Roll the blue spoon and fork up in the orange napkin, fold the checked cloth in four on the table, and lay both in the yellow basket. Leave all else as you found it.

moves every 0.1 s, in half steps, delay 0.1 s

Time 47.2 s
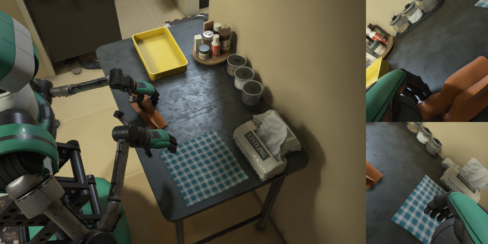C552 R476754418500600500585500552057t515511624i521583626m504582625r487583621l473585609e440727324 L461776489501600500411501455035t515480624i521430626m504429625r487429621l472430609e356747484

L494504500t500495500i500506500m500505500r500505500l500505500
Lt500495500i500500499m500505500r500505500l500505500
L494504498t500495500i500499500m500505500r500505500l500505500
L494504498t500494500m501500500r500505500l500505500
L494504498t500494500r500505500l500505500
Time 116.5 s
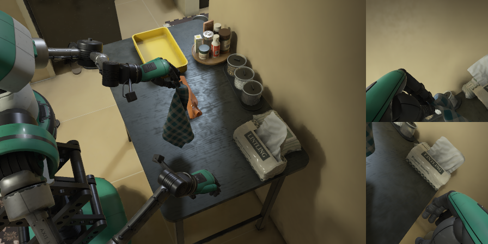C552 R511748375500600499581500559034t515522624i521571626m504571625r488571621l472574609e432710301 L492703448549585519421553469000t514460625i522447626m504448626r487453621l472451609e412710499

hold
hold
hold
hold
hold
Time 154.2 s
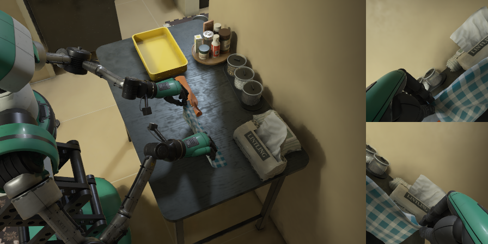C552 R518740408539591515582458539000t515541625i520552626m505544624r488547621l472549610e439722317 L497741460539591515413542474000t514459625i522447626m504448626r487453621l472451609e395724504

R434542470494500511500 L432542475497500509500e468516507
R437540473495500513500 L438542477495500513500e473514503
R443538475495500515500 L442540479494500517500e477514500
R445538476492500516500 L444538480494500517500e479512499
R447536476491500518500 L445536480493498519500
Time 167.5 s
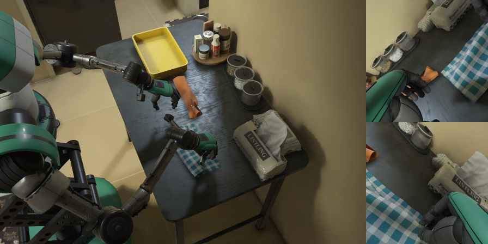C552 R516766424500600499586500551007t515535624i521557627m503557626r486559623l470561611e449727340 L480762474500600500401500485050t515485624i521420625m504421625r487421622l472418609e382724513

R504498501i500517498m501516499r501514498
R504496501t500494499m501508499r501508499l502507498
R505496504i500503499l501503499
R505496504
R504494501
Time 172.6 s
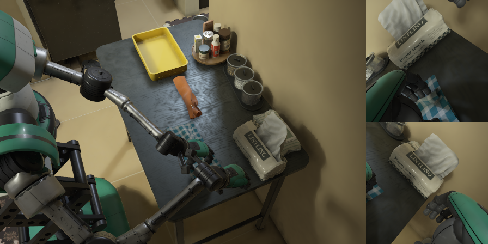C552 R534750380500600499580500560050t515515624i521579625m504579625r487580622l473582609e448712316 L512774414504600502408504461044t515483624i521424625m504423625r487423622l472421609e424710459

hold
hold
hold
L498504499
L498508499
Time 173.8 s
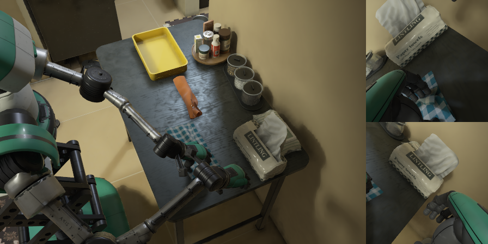C552 R534750380500600499580500560050t515515624i521579625m504579625r487580622l473582609e448712316 L510777413503600502408504462044t515482624i521424625m504423625r487423622l472421609e423711459

L506504502t501523499i500484500m500484500r500484500l501488499
L506504502t501529498i500484500m500483500r500483499l501488497
L505504504t501525497i500488500l500491496
L505504504t501517497i500494500
L506502502
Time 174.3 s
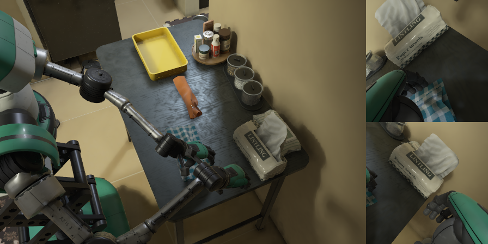C552 R534750380500600499580500560050t515515624i521579625m504579625r487580622l473582609e448712316 L512777414503600502408503461096t516514622i521402625m504403626r487402621l473404607e424711458

L506500502t500501500
L506500502t500497501
L506500502t500493502
L505500504t500491503
L505500504t500490503
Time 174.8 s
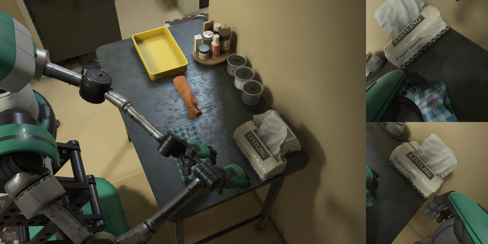C552 R534749380500600499580500560050t515515624i521579625m504579625r487580622l473582609e448712316 L514777414503600502408504462096t515515622i521402626m504402626r487401621l473405607e424710457

L507502505500500500500t500490502
L508502503t500490502
L507502505t500490501
L505504504t500491501
L503504503
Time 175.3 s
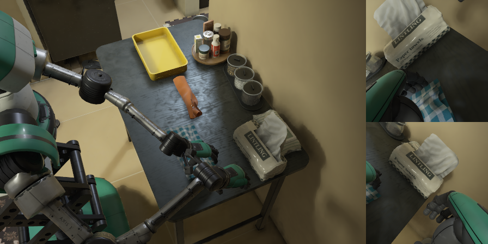C552 R534749380500600499580500560050t515515624i521579625m504579625r487580622l473582609e448712316 L515777415503600501408503462089t515505624i521402626m504402626r487401621l473405607e424710455

L502502501
L501492503
L499478504
L490466516500496500500t500500501
L482460527497494501500t500504500e504488559
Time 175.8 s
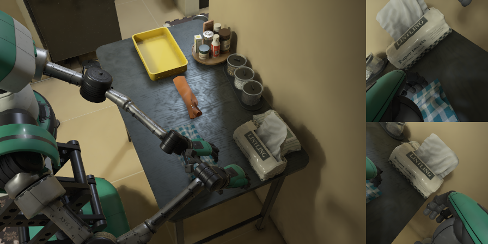C552 R534750380500600499580500560050t515515624i521579625m504579625r487580622l473582609e448712316 L515774415503600502408503461083t515500624i521402626m504402626r487401621l473405607e424709457

L473460539497494503500e506480572
L470464542498494506500e501482566
L479478529
Lt500501500
hold
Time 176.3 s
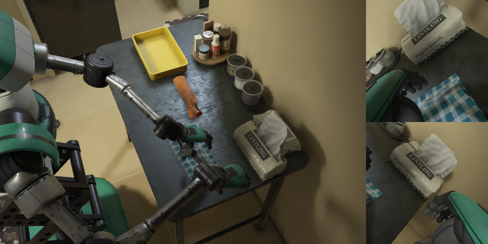C552 R534749380500600499580500560050t515515624i521579625m504579625r487580622l473582609e448711316 L509766424501600500410500457087t515504624i521402626m504402626r487401621l473404607e425706471

hold
L497498503500514500500t500497500i500502500m500502500r500504500l500503502
L493496508500530500500t500492500i500508500m500508500r500510500l500509503
L491498512500538500500t500489500i500511500m500511500r500513500l500510502
L493498512500538500500t500489500i500511500m500512500r500512500
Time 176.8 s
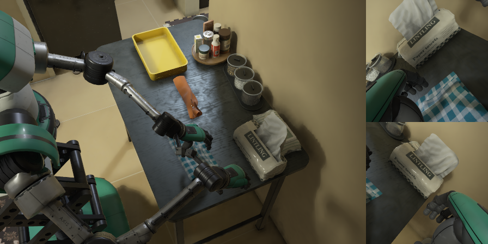C552 R534750380500600499580500560050t515515624i521579625m504579625r487580622l473582609e447711316 L509766424500600500405500470078t515500625i521407626m504406626r487408621l473410609e424707475

L494498511500538500500t500499500i500499500m500500499r500503500l500499500
L493498508500538500500t500494500i500502500m500501500r500503500l499500500
L492498510500538500500t500498500i500504500m500504500l500501500
L492498510500536500500i500503500m500505501e491490535
L494496511500536500500t500498500i500504500m500504500
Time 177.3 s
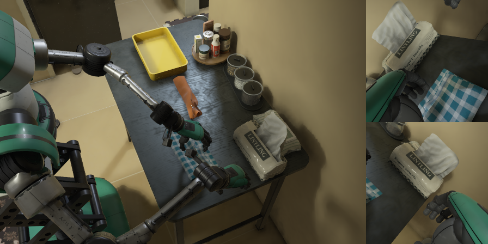C552 R534750380500600499580500560050t515515624i521579625m504579625r487580622l473582609e447711316 L507766427500600501400500503061t515491625i521415626m504415625r487416621l472415609e421707486

L494498511500538500500t500495500i500501500m500500499
L492498510499538502500t500499500m500501500
L492498510499538502500t500497500i500501500m500502500
L492498510499538502500t500493499i500505500m500504500
L492500510500538500500t500501500i500501500m500501500
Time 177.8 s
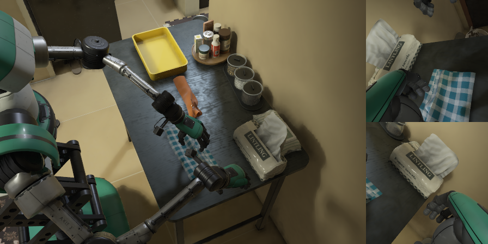C552 R534749380500600499580500560050t515515624i521579625m504579625r487580622l473582609e448712316 L505765430500600501407500536055t515488625i521417626m504418625r487417621l473415609e419704493

L490500509500538500500m500499500
L490498509500538500500e496492511
L492498510500538500500t500502500e497492508
L492498510500538500500e499498504
L490500509499538502500e500504500
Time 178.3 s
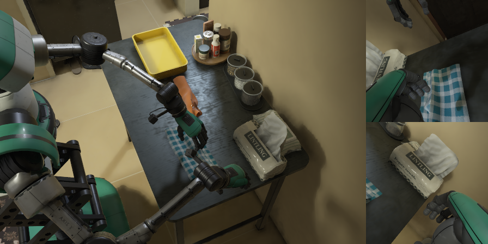C552 R534749380500600499580500560050t515515624i521579625m504579625r487580622l473582609e447711316 L503765432501600501424500565056t515489625i521418626m504418625r487417621l473415609e418703496

L492500510499538502500e501504496
L493500508499538502500
L494502506500538500500
L499512502496532499500
L505520498494522498500
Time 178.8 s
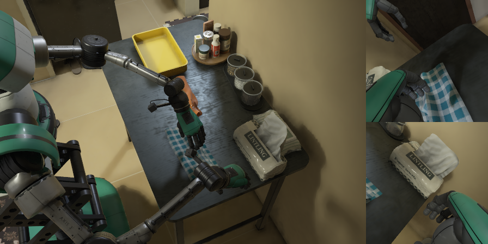C552 R534749380500600499580500560050t515515624i521579625m504579625r487580622l473582609e448712316 L501765434500600500450500587056t515489625i521418626m504418625r487417621l473415609e418704495

L503518497496512499500
hold
hold
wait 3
L502498501
hold
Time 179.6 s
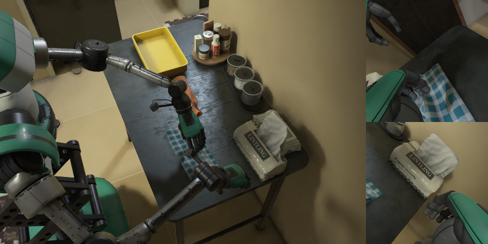C552 R534750380500600499580500560050t515515624i521579625m504579625r487580622l473582609e448712316 L502768434501600497457503590056t515489625i521418626m504418625r487417621l473415609e419706491

hold
L499500502
hold
L500504500
L506520500500506500500
L512538502500510500500
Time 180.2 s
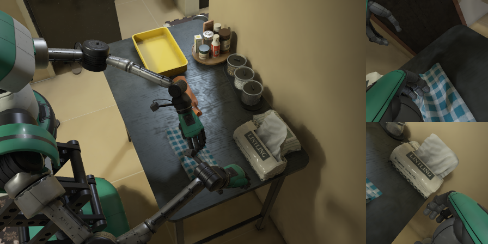C552 R534750380500600499580500560050t515515624i521579625m504579625r487580622l473582609e448712316 L502769434501600497457503590056t515489625i521418626m504418625r487417621l473415609e419706491

L508546501
L502540501
L500522500
hold
hold
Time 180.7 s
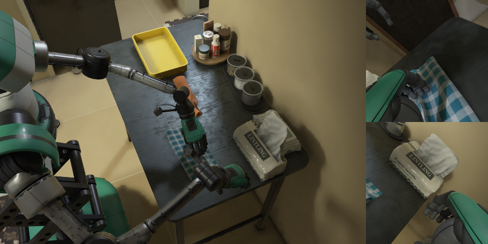C552 R534749380500600499580500560050t515515624i521579625m504579625r487580622l473582609e448712316 L504776434501600498461503592057t515490624i521418626m504418625r487417621l473415609e420709484

Lr500501501
Lt500497500i500502500m500503500r500503501l500503500
L498504499t500495500i500505500m500505500r500505500l500505500
L501502498r500505500l500505500
L501502496i500505500m500505500r500505500l500505500
L502502494t500495500i500506500m500505500r500505500l500505500
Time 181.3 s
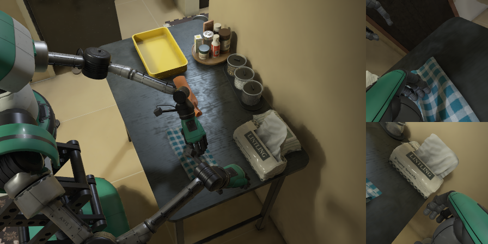C552 R534750380500600499580500560050t515515624i521579625m504579625r487580622l473582609e448712316 L504776434501600498461502592051t515488624i521422626m504421625r487421622l473420609e421709484

L501502492i500506500m500505500r500505500l500505500
L501502492t500495500i500506500m500505500r500505500l500505500
L502502494t501495500i500506500m500505500r500505500l500505500
L502502494t501495500i500506500m500505500r500505500l500505500
L502502494t501495500i500506500m500505500r500506500l500505500
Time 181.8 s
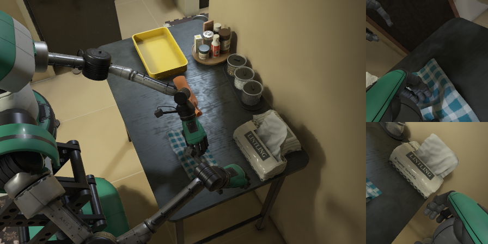C552 R534749380500600499580500560050t515515624i521579625m504579625r487580622l473582609e448712316 L505776432501600498461503592038t514483625i521431626m504429625r487429622l473428609e421709482

L502502494t500494500i500506500m500505500r500506500l500505500
L500504494t500494500i500506500m500505500r501506500l500505500
L500504494t500494500i500507500m500505500r501506500l500505500
L500504494t501494500i500507500m500505500r500505500l500505500
L502504494t501493499i500507499m500505500r500505500l500505500
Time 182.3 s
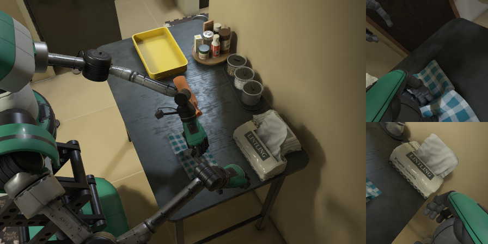C552 R534749380500600499580500560050t515515624i521579625m504579625r487580622l473582609e448712316 L506776431501600498461503592024t514477625i521440626m504437625r488438622l472436609e422709481

L502504494t501493499i500508499m500505500r500505500l500505500
L502502494t500493500i500507499m500505500r500505500l500505500
L501502492m499505500r500505500l500505500
L500502494t500495500i500506499m499505500r500505500l500505500
L500502494t500493500i500505499m500505500r500505500l500505500
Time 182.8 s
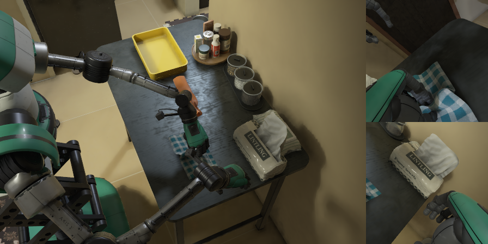C552 R534749380500600499580500560050t515515624i521579625m504579625r487580622l473582609e448712316 L506776429501600498461503592009t514471625i521449625m504444625r487446622l472443609e423709479

L502504494t501492500m500505500r500505500l500505500
L502504494t501492499m500505500r500505500l500505500
L501502498t501497499m500506500
L500496500t501490498i499504499m500502499
L500488500t501484496i499507498m501502498l501501500
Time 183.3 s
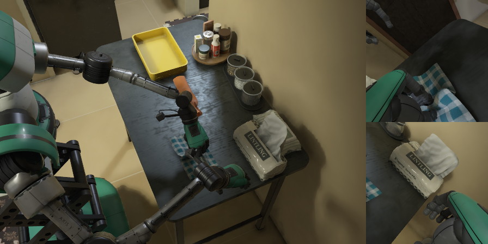C552 R534749380500600499580500560050t515515624i521579625m504579625r487580622l473582609e448712316 L507776428501600498461502592004t515469625i521451625m504450626r487452622l472450609e423708477

L500474500500500500500t502479494i499509496m501502497
L500466500t502480494m501504498
L498476499m500504498
hold
L499500502t502479493i499509496
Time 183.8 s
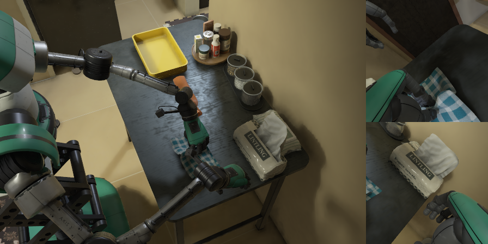C552 R534749380500600499580500560050t515515624i521579625m504579625r487580622l473582609e448712316 L507771428501600498461502592001t515467626i521452625m504450625r487452622l473451609e423707480

Lm500505498
L500498500
hold
hold
L499480502502500501500e503484510
L499456502
